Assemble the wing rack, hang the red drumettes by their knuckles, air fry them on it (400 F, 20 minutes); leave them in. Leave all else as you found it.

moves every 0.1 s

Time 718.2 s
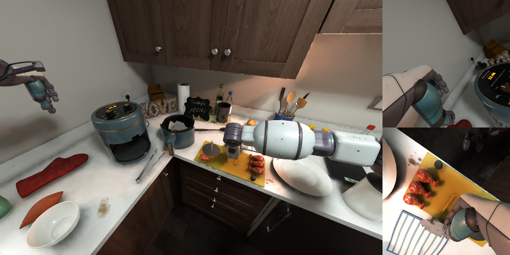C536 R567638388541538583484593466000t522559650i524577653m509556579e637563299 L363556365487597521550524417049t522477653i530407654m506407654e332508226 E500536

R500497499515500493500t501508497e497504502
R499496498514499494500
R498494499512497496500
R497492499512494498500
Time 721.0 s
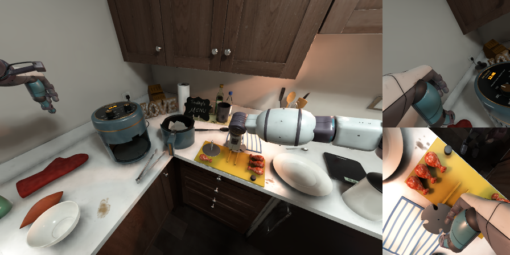C536 R571639403531552580477585453018t521531653i523585655m509555593e635552303 L363556365487597521550524417049t522477653i530407654m506407654e332508227 E500536

R508507511486507503500
R505504506491504502500
hold
hold
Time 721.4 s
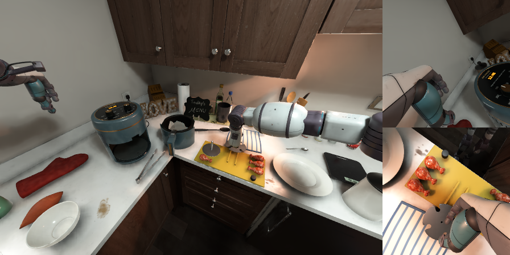C536 R573642405534564569472577443018t521531653i523585655m509555593e631553307 L363556365487597521550524417049t522477653i530407654m506407654e332508226 E500536

hold
hold
hold
R501505500
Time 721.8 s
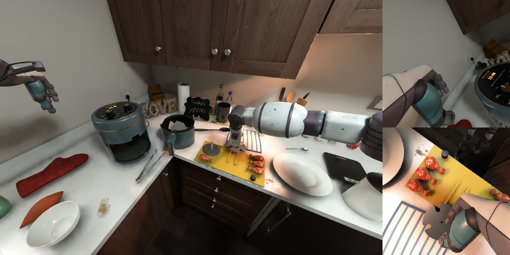C536 R573642405534563570472577443018t521531653i523585655m509555593e631553307 L363556365487597521550524417049t522477653i530407654m506407654e332508227 E500536

R502510499
R503514498
R502513498
R501511497e499501501
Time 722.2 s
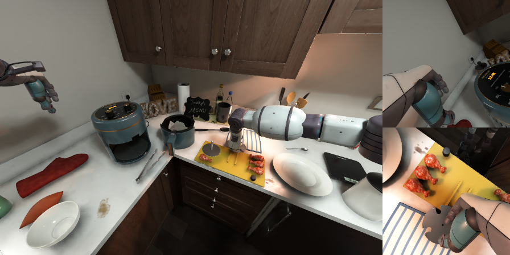C536 R574647405534563570472577443018t521531653i523585655m509555593e631555307 L363556365487597521550524417049t522477653i530407654m506407654e332508227 E500536

R500508497
R498505497
R498505496
R497504494i499502500
